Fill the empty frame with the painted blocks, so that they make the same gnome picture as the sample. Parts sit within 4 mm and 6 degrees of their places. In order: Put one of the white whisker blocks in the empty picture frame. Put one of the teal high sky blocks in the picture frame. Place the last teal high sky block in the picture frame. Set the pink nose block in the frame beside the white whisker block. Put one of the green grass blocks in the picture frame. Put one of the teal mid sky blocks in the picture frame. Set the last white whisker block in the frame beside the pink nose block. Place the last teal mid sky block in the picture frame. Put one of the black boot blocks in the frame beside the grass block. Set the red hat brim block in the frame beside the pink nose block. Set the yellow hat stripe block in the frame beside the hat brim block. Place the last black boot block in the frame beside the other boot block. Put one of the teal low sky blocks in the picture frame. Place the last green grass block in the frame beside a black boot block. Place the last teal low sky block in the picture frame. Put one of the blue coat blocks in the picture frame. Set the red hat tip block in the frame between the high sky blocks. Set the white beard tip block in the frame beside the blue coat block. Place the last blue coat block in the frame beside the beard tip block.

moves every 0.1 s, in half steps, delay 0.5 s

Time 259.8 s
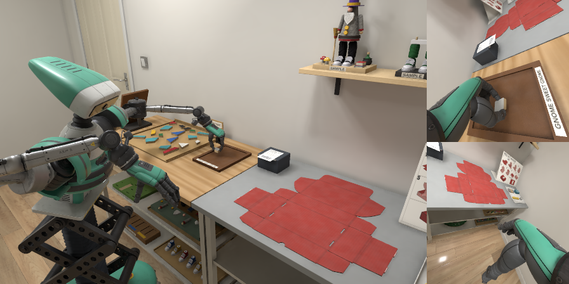C523 R455623444499600500600501495096t515488623i521606624m504606625r487607622l472604602e358578400 L501664626500600500406500534011t515471624i516435625m506455563r490457556l478458551e396613647

L496510502
L498510501
L500512500
L500510500
L500508500
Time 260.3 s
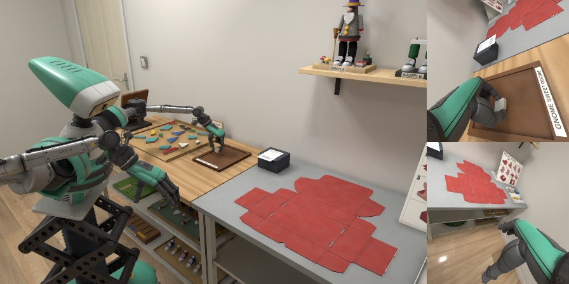C523 R455624444499600500600501495096t515488623i521606624m504606625r487607622l472604602e358578400 L501664626500600500406500534011t515471624i516435625m506455563r490457556l478458551e396612647

L500508500
L500510500
L500510500t502489497i501509498
L498508501
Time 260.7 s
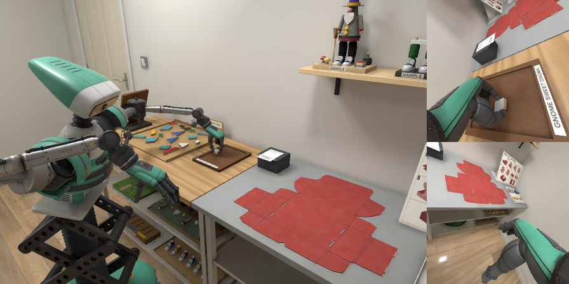C523 R455623444499600500600501495096t515488623i521606624m504606625r487607622l472604602e358578400 L501667626501600499406501534011t515471624i516435625m506455563r490457556l478458551e396613647

L497508499
L498508501
L500506500
hold
